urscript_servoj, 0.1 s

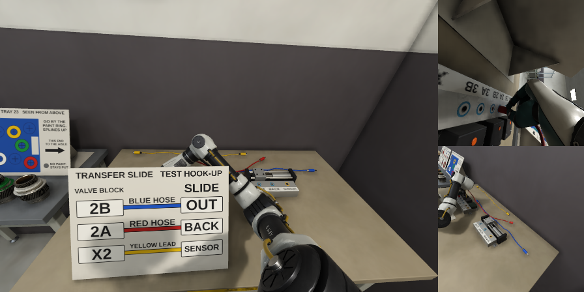R joints 31 43 95 89 -86 -104, 548 -320 69, 65 18 -74, -26 97 1, 0, tips 10 43 122, 16 55 126, 6 44 68, -10 41 61, -22 40 55. Torso joints 300. Base. Head -50 30. Camera 80 -73 560, 53 -66 -54, -76 -65 5
servoj([0.5327, 0.7519, 1.6612, 1.5617, -1.5065, -1.8171])
rq_move(255)
set_thumb([0.010, 0.043, 0.122])
set_index([0.016, 0.055, 0.126])
set_middle([0.006, 0.044, 0.068])
set_ring([-0.010, 0.041, 0.061])
set_little([-0.022, 0.040, 0.055])
set_torso([0.300])
set_base([0.000, 0.000, 0.0000])
set_head([-0.8653, 0.5219])

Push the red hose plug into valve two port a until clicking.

servoj([0.5568, 0.7382, 1.6587, 1.5468, -1.5246, -1.7993])
set_thumb([0.016, 0.050, 0.120])
set_index([0.019, 0.040, 0.120])
set_middle([0.006, 0.044, 0.067])
set_ring([-0.010, 0.041, 0.060])
set_little([-0.021, 0.040, 0.055])
set_base([0.000, 0.000, 0.0001])
set_head([-0.8642, 0.5221])
